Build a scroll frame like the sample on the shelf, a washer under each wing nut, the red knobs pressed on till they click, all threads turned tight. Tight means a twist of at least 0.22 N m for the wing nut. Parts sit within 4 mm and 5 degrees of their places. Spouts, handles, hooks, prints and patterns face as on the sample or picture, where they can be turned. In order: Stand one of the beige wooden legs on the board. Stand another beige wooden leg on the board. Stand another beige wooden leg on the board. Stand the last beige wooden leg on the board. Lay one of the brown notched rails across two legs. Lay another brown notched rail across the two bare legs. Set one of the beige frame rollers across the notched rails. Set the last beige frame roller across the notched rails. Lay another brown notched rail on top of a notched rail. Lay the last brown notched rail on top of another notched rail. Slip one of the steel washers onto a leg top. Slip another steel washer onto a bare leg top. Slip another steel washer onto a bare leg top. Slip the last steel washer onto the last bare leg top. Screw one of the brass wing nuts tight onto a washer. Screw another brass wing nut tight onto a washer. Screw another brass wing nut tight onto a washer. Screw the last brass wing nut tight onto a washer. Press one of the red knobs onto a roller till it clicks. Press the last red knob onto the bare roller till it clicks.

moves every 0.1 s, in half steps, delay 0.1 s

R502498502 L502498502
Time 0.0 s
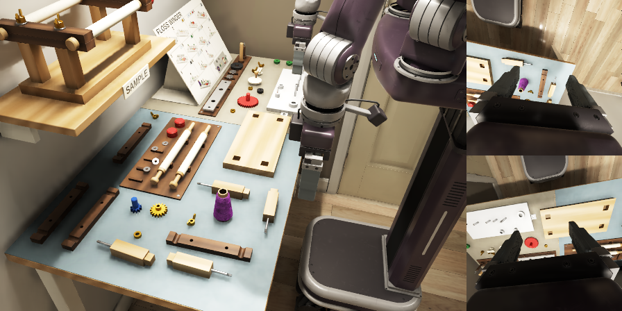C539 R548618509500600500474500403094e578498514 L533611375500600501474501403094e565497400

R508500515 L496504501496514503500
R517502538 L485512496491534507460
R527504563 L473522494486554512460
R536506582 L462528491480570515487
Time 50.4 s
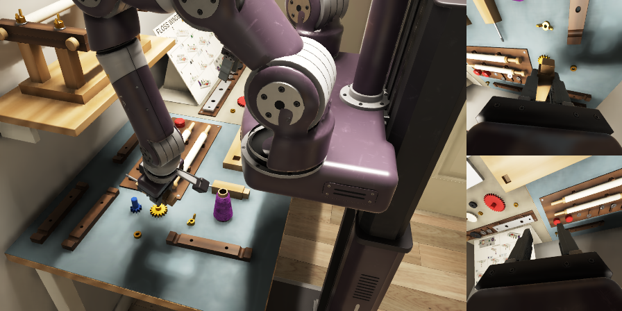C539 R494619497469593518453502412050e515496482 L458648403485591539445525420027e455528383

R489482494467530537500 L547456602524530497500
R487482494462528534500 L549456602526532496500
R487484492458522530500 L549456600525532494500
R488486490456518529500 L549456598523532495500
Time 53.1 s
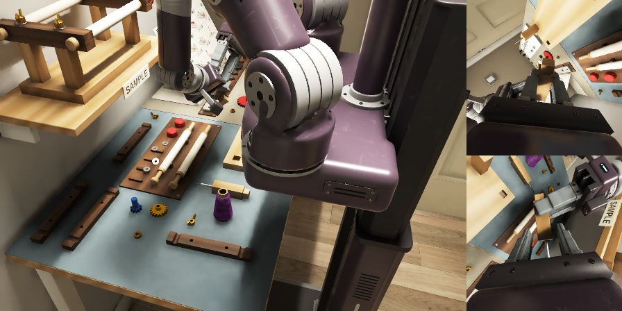C539 R487613479459571442450430450050e515504504 L491620471539559571419558496027e478519414

R493514483
hold
hold
hold
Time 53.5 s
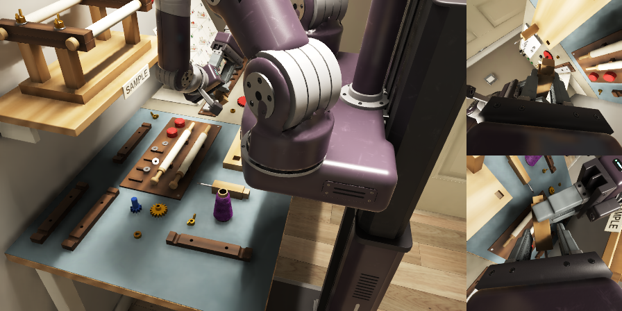C539 R485617476459571443450430449050e511507505 L491620471539559571419558496027e478519414

R502498498500500500460
R500498498500500500460
R500498498500500500461
R502498498
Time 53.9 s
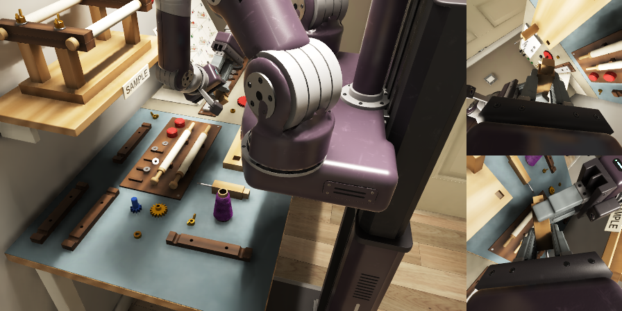C539 R485617476459571443450430449031e511507505 L491620471539559571419558496027e478519414

hold
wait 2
L502498498500500500518
L501496494
L493482479
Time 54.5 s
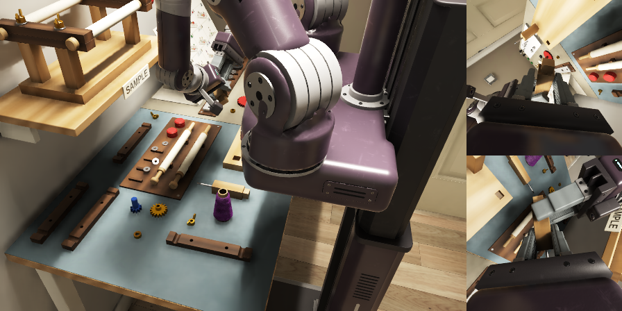C539 R485617476459571443450430449031e511507505 L491620471539559571419558496045e478519414

R504500497500498502500 L482468460500500502500
R514510500506488511500 L474464449501496508500
R527520502509474521500 L472470449500490516500
R532526495515462532500 L472480449498484525500
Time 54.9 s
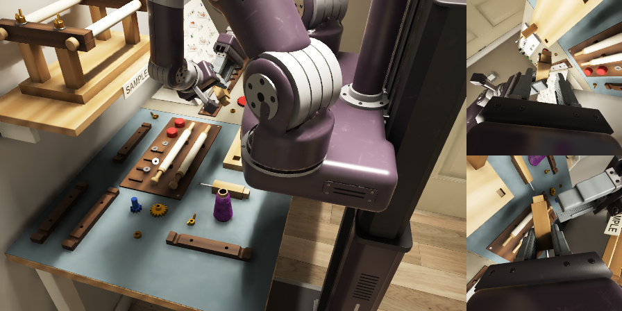C539 R487618476459570442457429445031e512508506 L486614463535560572417555494045e476513408

R530528484518452542500 L472492445492482531500
R524530470519446546500 L475500437488482532500
R519530465521442545500 L472502429484482531500
R519528461521442547500 L468506422480484529500
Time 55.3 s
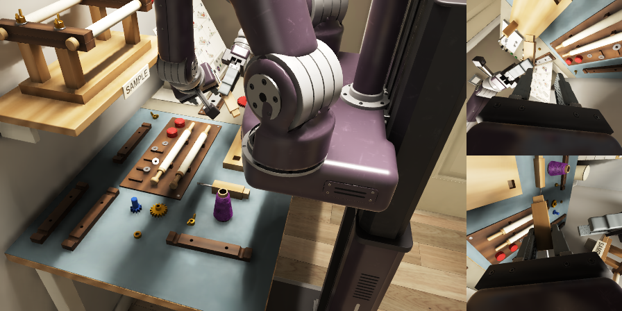C539 R492625473460565436502430428031e514517512 L480613452513569571409536481045e480505401

R520528459521442547500 L470508415478484527500
R522530458521444547500 L469508410473484526500
R522532456521444547500 L468508406471484524500
R522532458521444547500 L469510399468484519500
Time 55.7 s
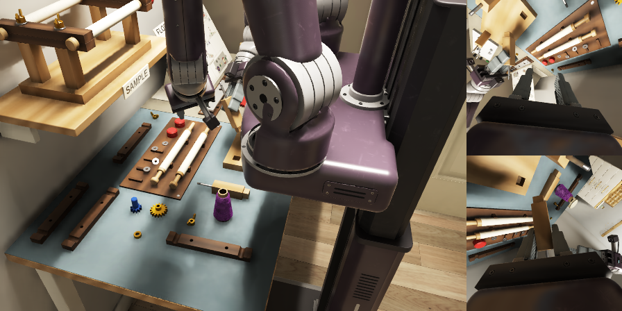C539 R496632464466563430553451430031e511526514 L473614435491580559407514467045e484499394

R522534458521444547500 L468512393468482515500
R521538463521446545500 L466512390467478511500
R516544471518448544500 L468512387467476507500
R508546483515458534500 L469512385468474503500
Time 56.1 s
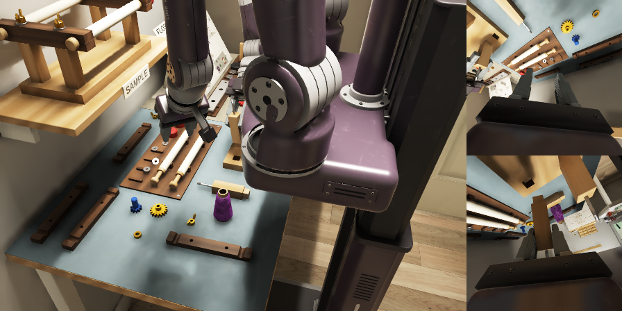C539 R500640456474564427588484455031e508535513 L466616413477589539412497453045e485496386

R503544492511472523500 L471512387471470498500
R500528498506486513500 L472512391477468493500
L475512397480466491500
R502498500502500500500 L478510402484464490500
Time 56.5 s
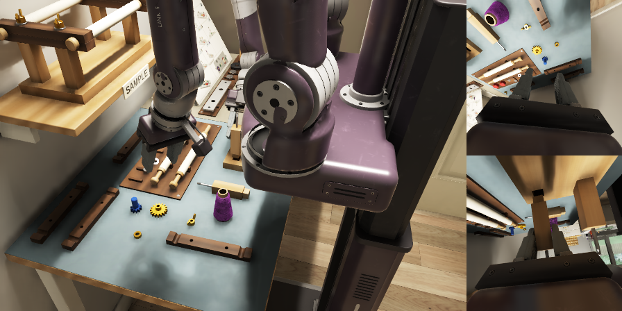C539 R500648455477564427596501471031e505544512 L460619391474595517423490437045e482495378

R502498498 L478510406488462490500
L481510410492462487500
L481510412494464485500
L481508414494464485500
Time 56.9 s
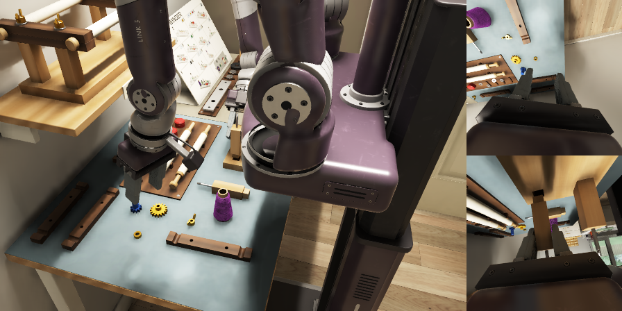C539 R500648455477565427596500471031e505543512 L456621372480598505441492420045e477495368

L483508413496464484500
L483510412498466484500
L483510410499466482500
L484508419502470484500
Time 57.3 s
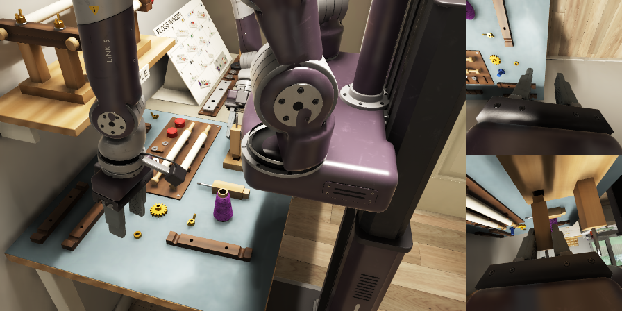C539 R500648455477565427596500471031e505543512 L451623355491600499461496408045e472497357

L488506431502476486500
L494504458501488490500
L500500484499496496500
hold
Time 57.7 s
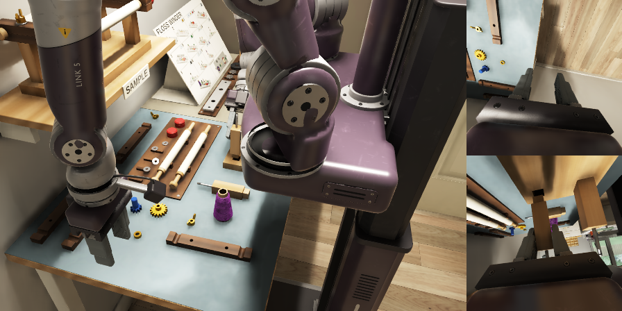C539 R500647455478565428596500471031e505543512 L449624344500600501474501404045e468499347

hold
hold
hold
R502498500
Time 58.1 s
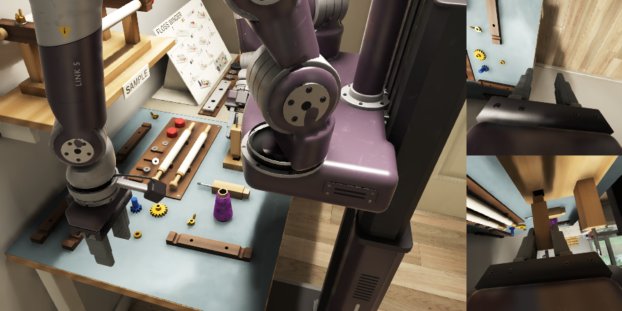C539 R500648455477565427596500471031e505543512 L449624344500600500474500403045e468499347

R502498502
hold
hold
hold
R502500500
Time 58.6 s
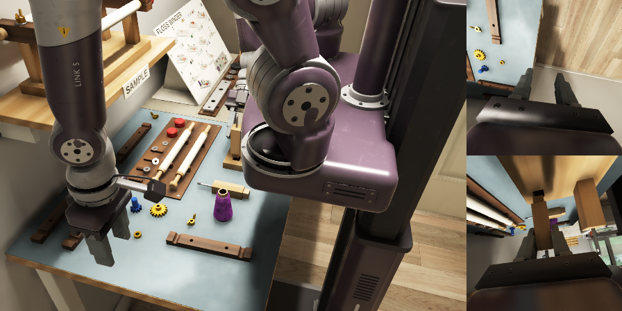C539 R500647455478565427596500471031e505543512 L449624344500600500474500403045e468499347

R502504500
R504506501
R504506501
R504506501
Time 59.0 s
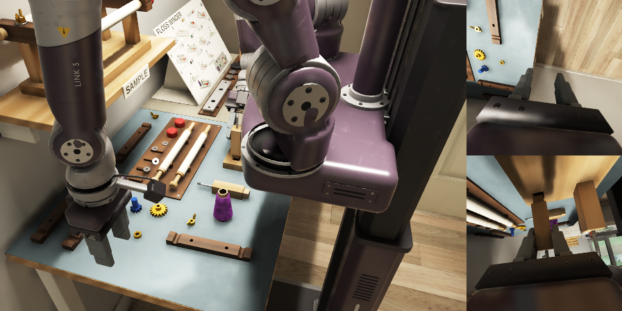C539 R501649456477565427596500471031e505544513 L449624344500600500474500403045e468499347

R502506500
R502506498
R502506498
R502510500
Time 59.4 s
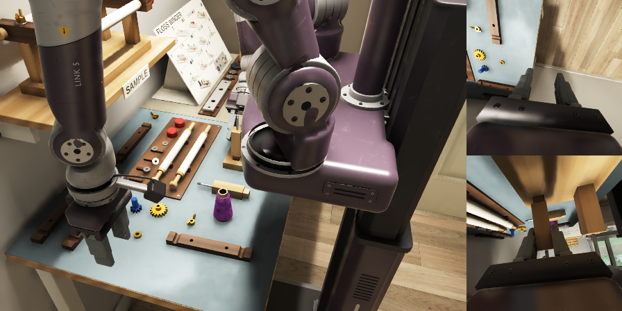C539 R501650456477565427596501471031e505546513 L449624344500600500474500403045e468499347

R502514500
R502498500
hold
hold
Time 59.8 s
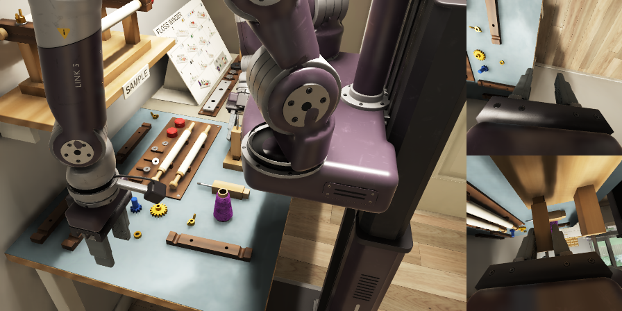C539 R501650456477565428596500471031e506546513 L449624344500600500474500403045e468499347

hold
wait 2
R502502500
R502504500
hold
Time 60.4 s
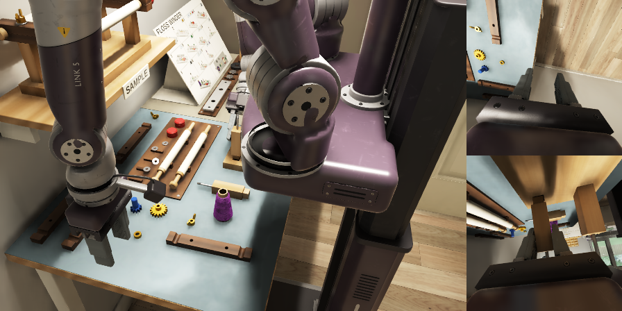C539 R501650456478565427596500471031e505546513 L449624344500600500474500403045e468499347

hold
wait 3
R502494500
R502490500498500500500
R502490500
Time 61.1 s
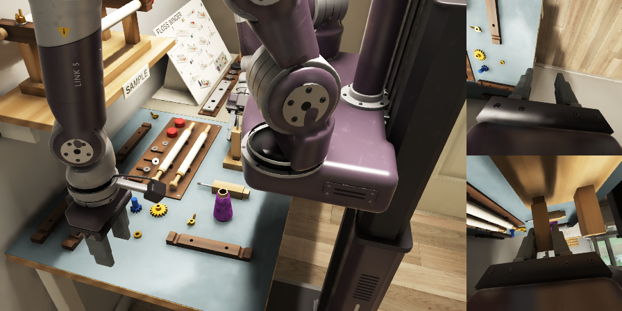C539 R501650456477565428596500471031e505546513 L449624344500600500474500403045e468499347

R500492500
hold
R500498498
hold
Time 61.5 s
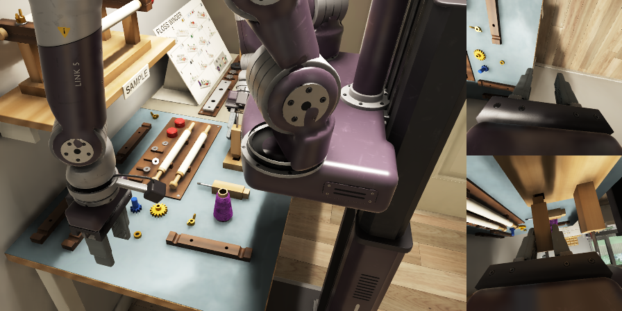C539 R501649456477564427596500471031e505545513 L449624344500600500474500403045e468499347

hold
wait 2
R502500500502500500500
R502504500
R502506500
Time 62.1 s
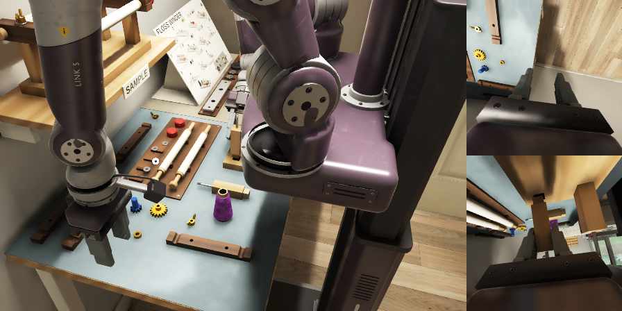C539 R501649456478565427596500471031e505545513 L449624344500600500474500403045e468499347

R502508500
R502508500
R502508500
R502510500
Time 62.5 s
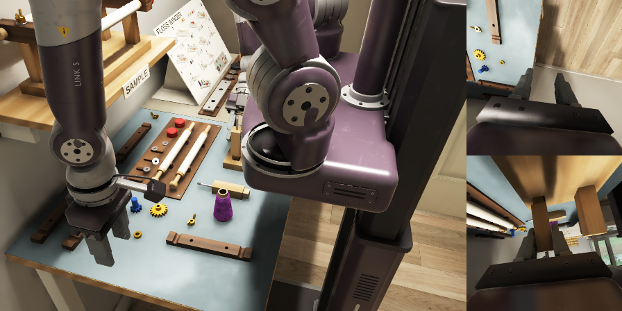C539 R501650456477565427596500471031e505546513 L449624344500600500474500403045e468499347

R502498500500500500500
hold
hold
hold
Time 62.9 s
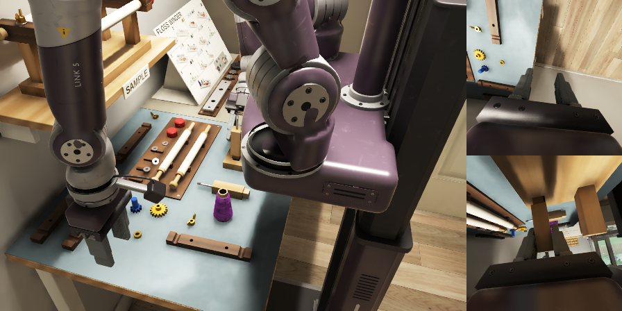C539 R501650456477565427596500470031e505546513 L449624344500600500474500403045e468499347

R502498498
hold
R502496500
R502488500
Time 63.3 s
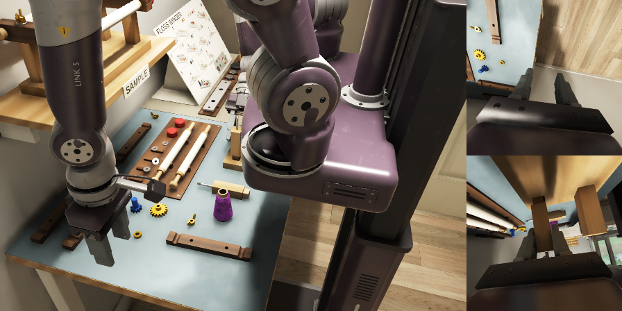C539 R501650456477564427596500471031e505547513 L449624344500600500474500403045e468499347

R502482500
R504486497502500498500
R504494497
hold
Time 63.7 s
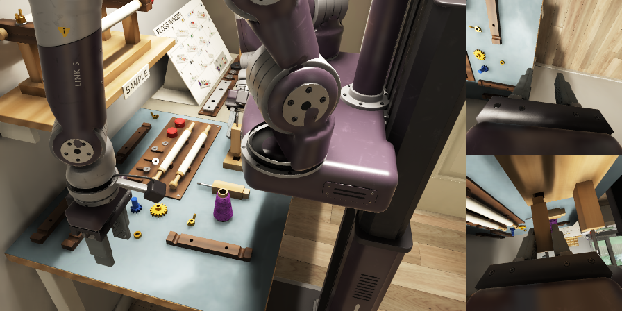C539 R501648456478565428596500470031e505544513 L449624344500600500474500403045e468499347

hold
hold
R502502498
R502504498498500500500
R502506498
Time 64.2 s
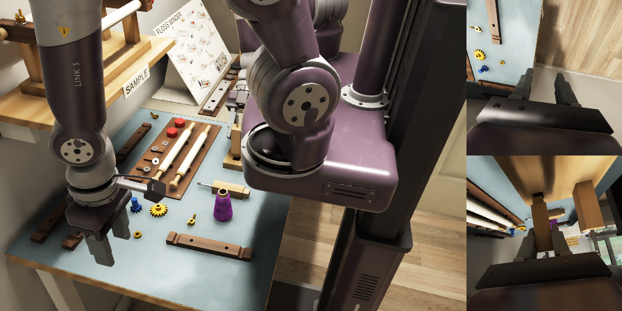C539 R501648456478565427596499471031e505544513 L449624344500600500474500403045e468499347

R502506500
R504506499
R504506499498500500500
R502508498
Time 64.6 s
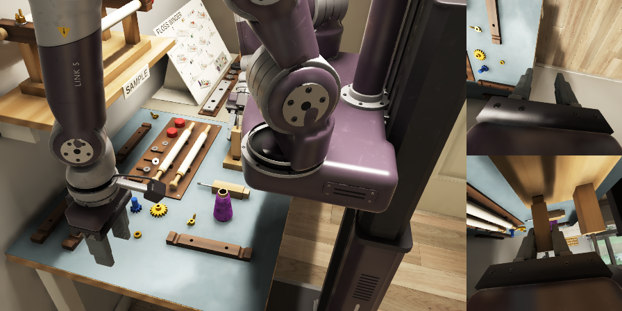C539 R501650456478565427596499470031e505546513 L449624344500600500474500403045e468499347

R502508498
R502508500
R502508500
R502508500
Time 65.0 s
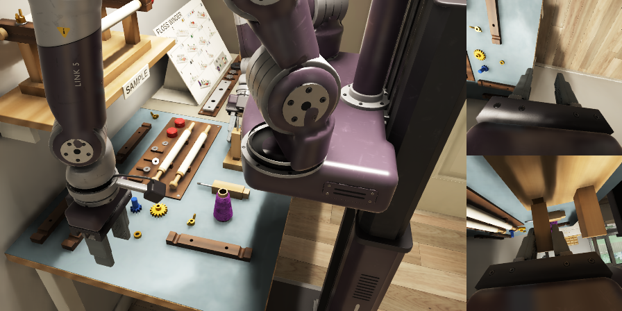C539 R501652455478563426596499470031e505548514 L449624344500600500474500403045e468499347

hold
hold
R502506500
R502512500
R502518498
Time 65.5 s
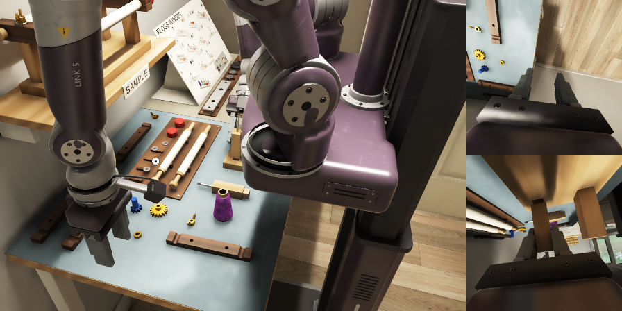C539 R501652455478563426596499470031e505549514 L449624344500600500474500403045e468499347

R502524498
R502528500
R502522500
hold
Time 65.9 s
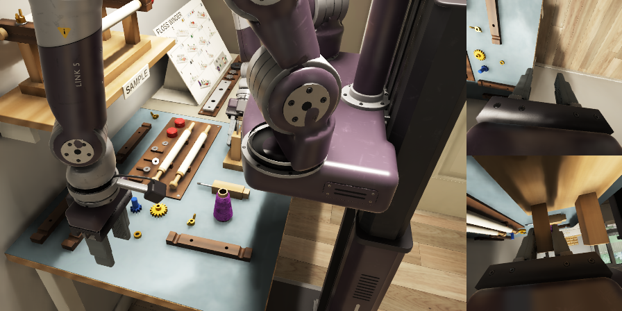C539 R501655455478563426596499470032e505552514 L449624344500600500474500403045e468499347

R502500500
R502492500502500500511
R502490498
hold
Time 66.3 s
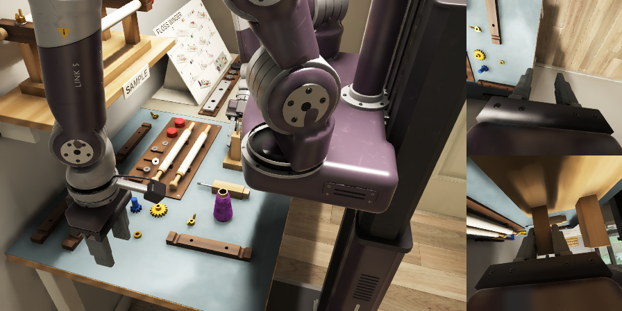C539 R501655456478564426595499470033e505552514 L449624344500600500474500403045e468499347

hold
R502496502
R507484517
R513470533
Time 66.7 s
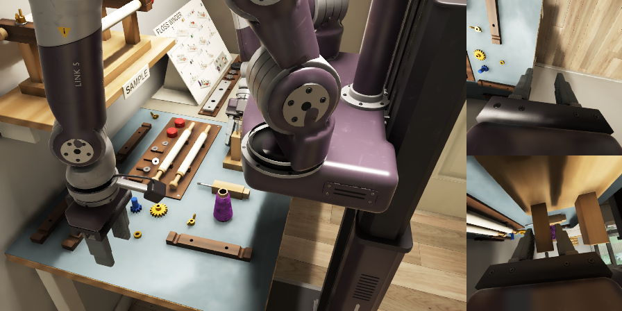C539 R501654456478564427596499470042e505551514 L449624344500600500474500403045e468499347

R514462542
R514464542
R508476525
R503490508
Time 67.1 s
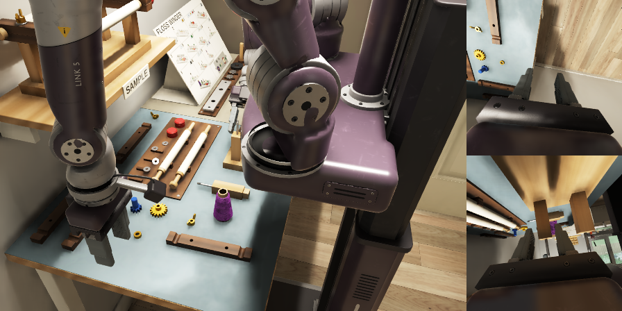C539 R504647464477564427595499470042e512543517 L449624344500600500474500403045e468499347

hold
hold
R482506517508512501500
R468510533514524502500
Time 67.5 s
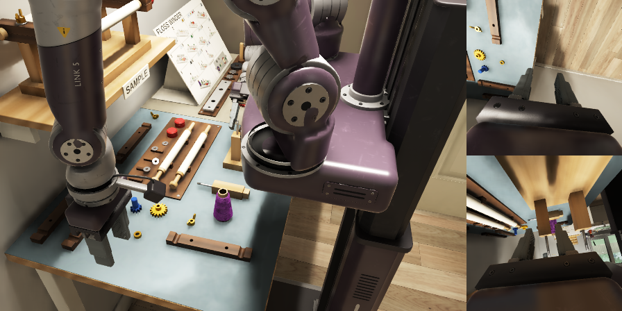C539 R504646465478564426595499470042e512541518 L449624344500600500474500403045e468499347

R475508526510520501500
R492502511e510496486 Le498500500
Re513498480
R500498500502502502509e511496478 Le498500500
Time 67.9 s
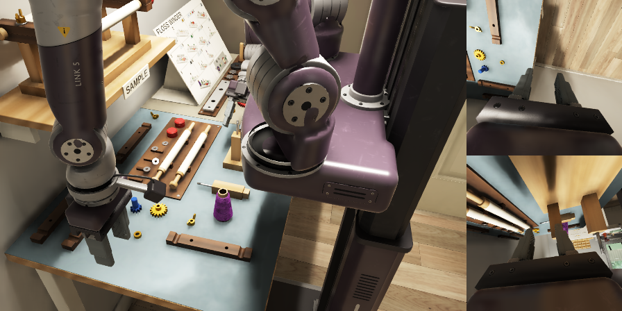C539 R499648470469568434591502459042e514540515 L449624344500600500474500403045e468499347

R484508518510516499500
R464520544521532495500
R460528556527540492500
R468530555529540488500
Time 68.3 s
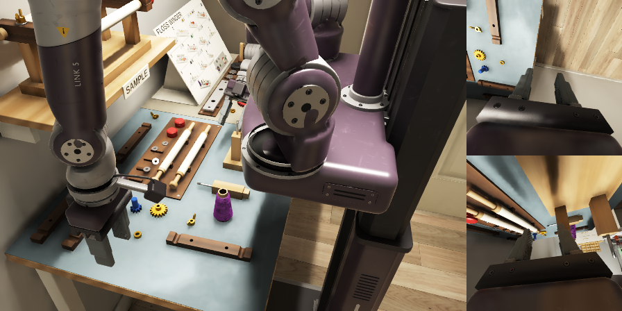C539 R495650474463573443586503449051e514539512 L449624344500600500474500403045e468499347

R483528547528538482500
R493526537527534476500
R504522528524530472500
R510518517522526469500
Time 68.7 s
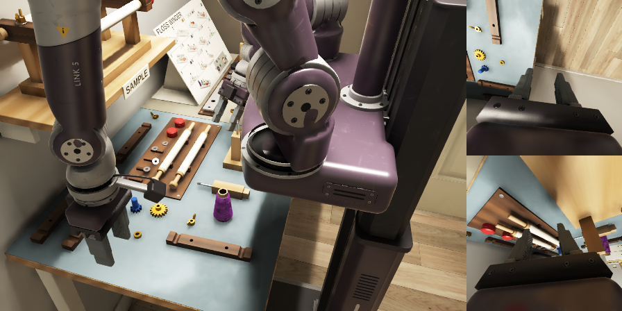C539 R491657485463588471568505427051e510537503 L449624344500600500474500403045e468499347

R513510506521524467500
R514500496521524465500
R508488483519524465500
R498476470519524467500
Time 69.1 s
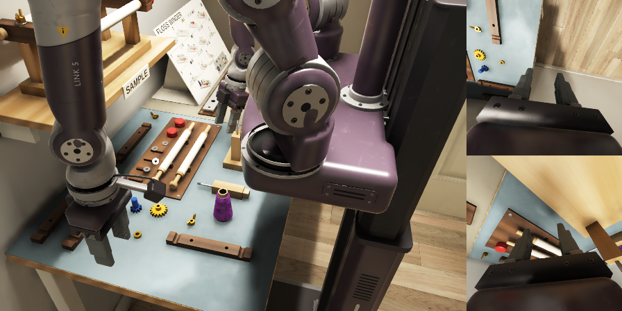C539 R493659486480597488557502418051e504534493 L449624344500600500474500403045e468499347

R479468453516526473500
R460462435509530480500
R464462416503532479500
R480466406498532472500
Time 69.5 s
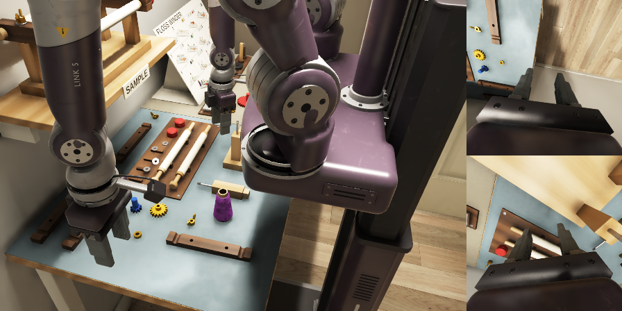C539 R488653476498600501540501408051e498527471 L449624344500600500474500403045e468499347

R496476400499536466500
R503486398504542461500e432502419
R508504402510546460500e444526417 Le500500498
R511524409513544464500e455552424 Le500500500
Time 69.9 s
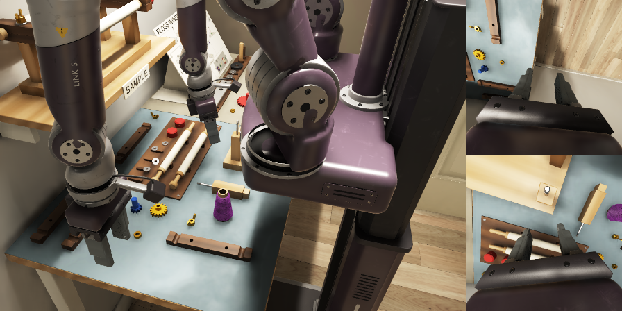C539 R485647456522598500514497401051e483522454 L449624344500600500474500403045e468499347

R514542413508540469500
R512548417501536476500
R510544428493532483500
R508532442490528487500
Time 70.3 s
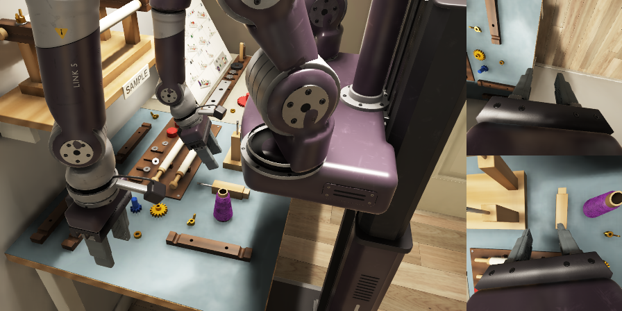C539 R487654436544590497485504401051e476535440 L449624344500600500474500403045e468499347

R505518467491520493500
R503508490
hold
R500500502
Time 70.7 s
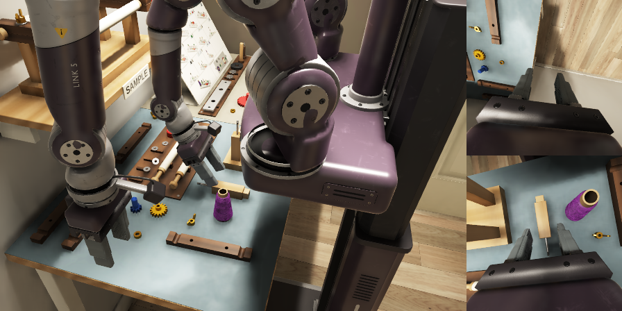C539 R488658428548586486472501404051e474541437 L449624344500600500474500403045e468499347

R500500502500500500500
R508520501
R516544500
R518554499
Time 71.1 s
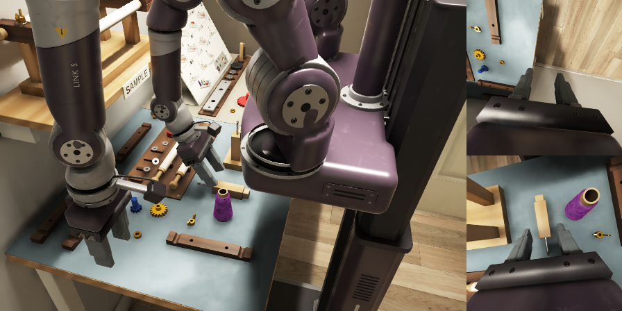C539 R489660428548586486472501404051e474542438 L449624344500600500474500403045e468499347

R516548498
R510528499
R506510501
hold
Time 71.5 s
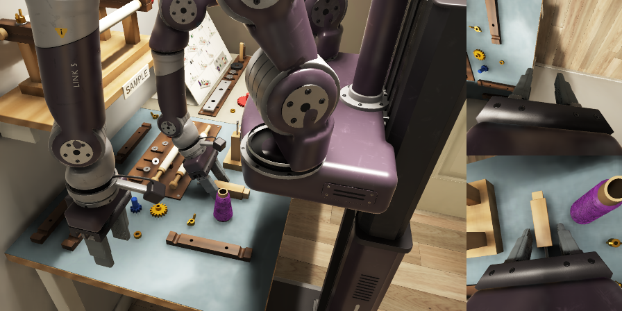C539 R491670427549586486472501404051e473552436 L449624344500600500474500403045e468499347

hold
hold
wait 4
R501500504500502500460
R501500504500502500460
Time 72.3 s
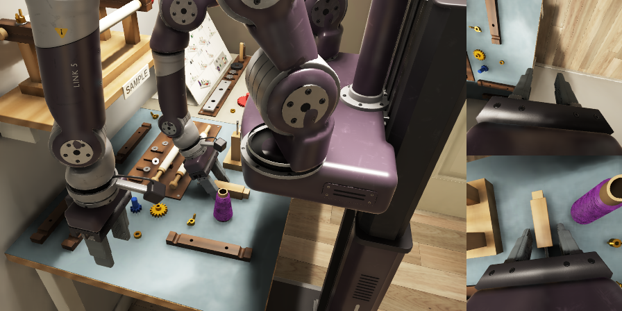C539 R492670427548586486472500404051e473552437 L449624344500600500474500403045e468499347

R502498502500500500460
R502498500500500500490
R502498500500500500490
R502498502500500502490
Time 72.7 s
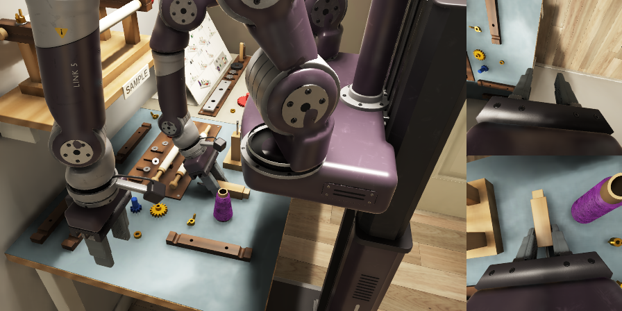C539 R491670427548586486471501404031e473552437 L449624344500600500474500403045e468499347

hold
hold
hold
hold
R501478504
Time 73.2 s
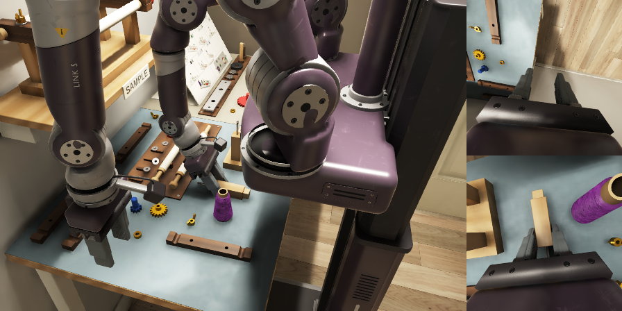C539 R491670427548587486471501404031e473551437 L449624344500600500474500403045e468499347

R499458510506500501500
R496456525519502503500
R494466541529504506500
R497464549532508510500
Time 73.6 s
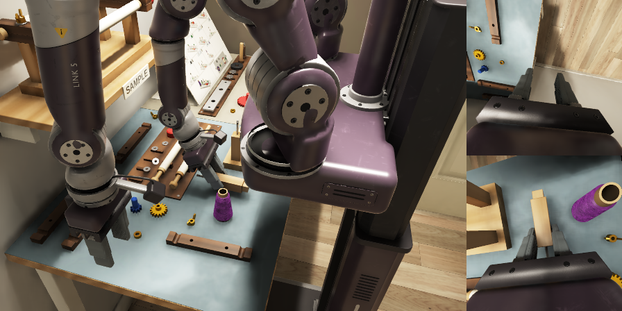C539 R491664430546588491470506405031e474544437 L449624344500600500474500403045e468499347

R499458551533516515500
R498450543524530525500
R493446537515544534500
R490448540510554539500
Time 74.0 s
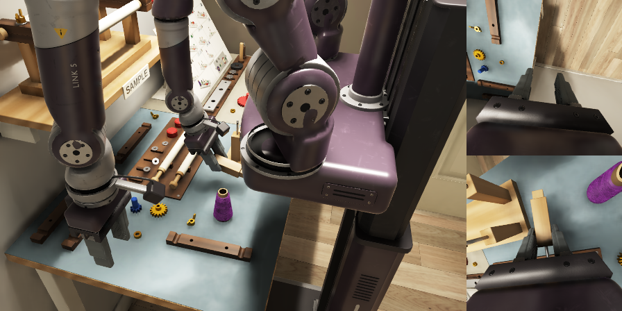C539 R490655439536593504457520412031e477533438 L449624344500600500474500403045e468499347

R487452546506560542500
R484458555504562540500
R483462563503564538500e532458564 Le500500502
R489468574505568536500e526470565
